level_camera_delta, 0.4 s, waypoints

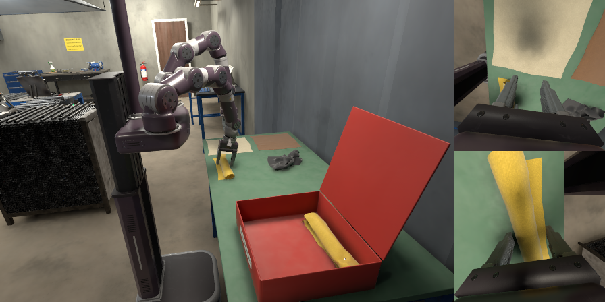R -37 600 1228, -23 97 -4, -96 -24 -15, 66. L -6 477 1441, -1 100 -1, 99 1 13, 48. Base. Camera 631, -2 40 92, 100 4 0

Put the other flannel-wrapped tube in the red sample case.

R499507501500500500500 L503495505501500500500 B500500500
